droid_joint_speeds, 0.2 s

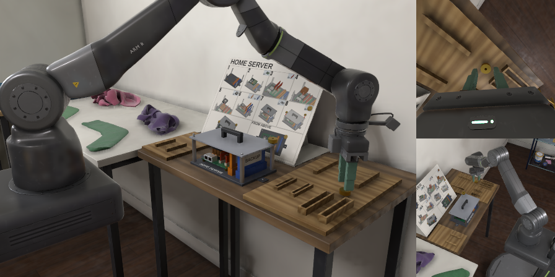R joints 25 67 53 0 60 13, 635 -344 48, 0 0 -100, -62 -78 -1, 36. Torso joints 485. Base. Camera -114 -820 446, 56 76 -32, 80 -60 -2

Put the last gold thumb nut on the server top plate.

[-0.01, 0.08, 0.00, -0.02, -0.07, 0.02, 0.67, 0.000, 0.000, 0.000, 0.00]
